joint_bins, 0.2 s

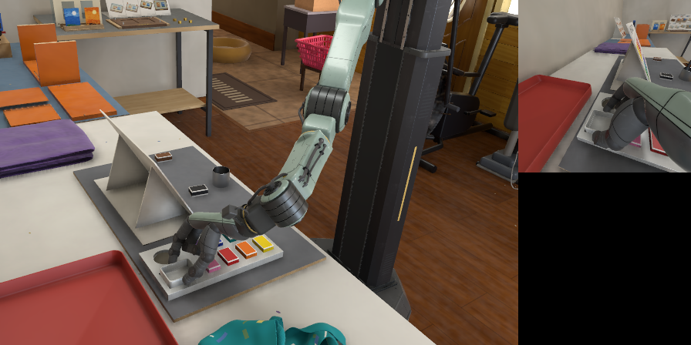R joints -41 47 37 -50 -85 144, 736 325 45, 58 5 -81, 8 -100 0, 29, tips 19 23 148, 19 89 150, 8 54 76, -14 52 68. Torso joints 584. Base. Camera 1016 1057 689, -46 -75 -47, -87 49 6

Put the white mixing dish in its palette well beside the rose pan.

128 128 128 128 128 128 30 127 126 129 128 131 129 128 128 128 128 128 128 128 128 128 128
